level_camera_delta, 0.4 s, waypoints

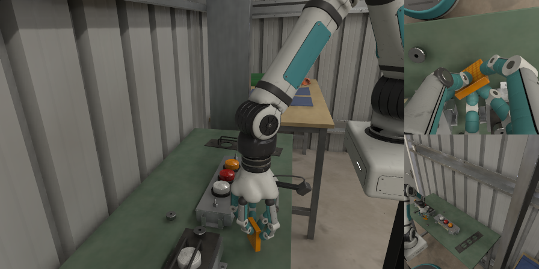R 99 421 514, -1 100 -1, -98 -1 -21, 9, tips 0 -12 146, 30 -9 146, 7 10 146, -7 11 145, -29 -9 146. Base. Camera 490, -2 35 94, 100 4 0

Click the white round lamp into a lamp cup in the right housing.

R498448568498481518491t500512493i484504493m493487491r508486491l516505493 B500500500
